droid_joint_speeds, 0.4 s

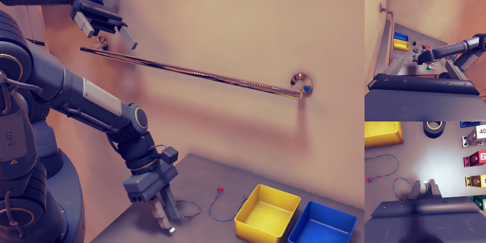R joints 4 6 17 135 116 -51 109, 350 -265 33, 28 -35 -90, -78 -63 0, 26. L joints -31 -17 -5 114 44 53 135, 302 12 352, 22 -92 -33, -84 -35 41, 110. Torso joints 478. Camera 194 -881 606, 26 84 -47, 95 -30 -2

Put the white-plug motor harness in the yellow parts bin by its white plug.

[0.03, 0.05, -0.04, 0.00, -0.09, 0.05, 0.04, 0.77, 0.00, 0.00, 0.00, 0.00, 0.00, 0.00, 0.00, 0.00, 0.000]
